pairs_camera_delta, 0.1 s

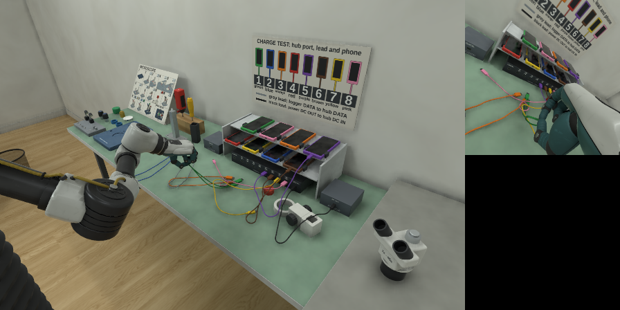R -150 37 980, 26 75 61, 84 -48 25, 0, tips 18 39 107, 20 51 108, 7 45 63, -10 42 56, -22 42 51. Base. Camera 1442, -4 -85 -52

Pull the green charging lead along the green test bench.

position x=+1 y=-26 z=-18 rotation rx=+1.3 ry=+3.0 rz=-1.2 thumb thumb_x=+0 thumb_y=+5 thumb_z=-3 index index_x=+0 index_y=-6 index_z=-4 middle middle_x=+0 middle_y=+0 middle_z=+0 ring ring_x=+0 ring_y=+2 ring_z=-1 little little_x=+1 little_y=-1 little_z=+1 | base forward=+0 left=+0 turn_left=+0.0
